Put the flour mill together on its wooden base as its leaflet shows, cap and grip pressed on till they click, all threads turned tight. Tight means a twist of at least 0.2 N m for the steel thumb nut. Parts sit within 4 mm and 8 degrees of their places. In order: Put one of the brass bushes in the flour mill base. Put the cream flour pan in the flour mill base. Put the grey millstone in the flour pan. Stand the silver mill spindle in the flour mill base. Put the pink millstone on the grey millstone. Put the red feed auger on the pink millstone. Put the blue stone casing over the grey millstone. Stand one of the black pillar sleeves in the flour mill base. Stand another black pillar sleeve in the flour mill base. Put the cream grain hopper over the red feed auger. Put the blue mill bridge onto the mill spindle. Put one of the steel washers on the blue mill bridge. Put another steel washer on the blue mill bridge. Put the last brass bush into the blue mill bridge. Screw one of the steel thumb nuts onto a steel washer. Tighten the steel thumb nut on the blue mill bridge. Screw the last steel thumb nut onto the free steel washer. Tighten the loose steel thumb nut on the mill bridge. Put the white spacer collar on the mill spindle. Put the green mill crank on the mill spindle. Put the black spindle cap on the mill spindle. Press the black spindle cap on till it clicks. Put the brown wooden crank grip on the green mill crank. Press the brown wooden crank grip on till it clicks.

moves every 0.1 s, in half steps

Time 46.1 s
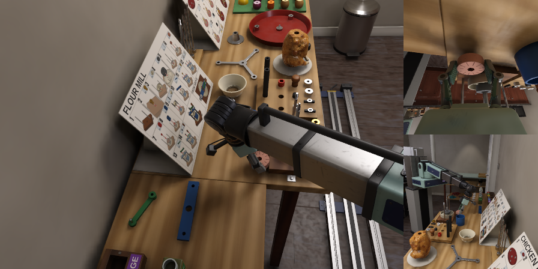C549 R519682378540591504491500600057e514625358

R515366506501488498500
R522362510501484498500
R533364515501482498500
R542368520500478500500
R557376526500472500500
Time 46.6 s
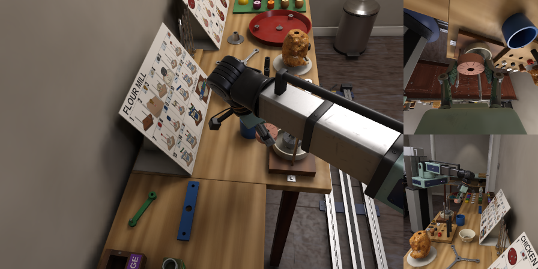C549 R523656380540591508481500598057e519601358

R568386531500466500500
R581404537501460498500
R587428538501458498500
R579466536501458498500
R562496529501462498500
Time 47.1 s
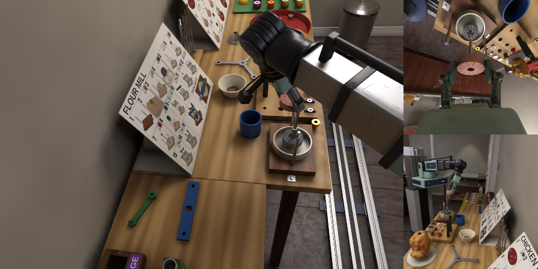C549 R539635387536592518456500590057e536585358

R538510519501472498500
hold
hold
hold
hold
R500508500502500501500
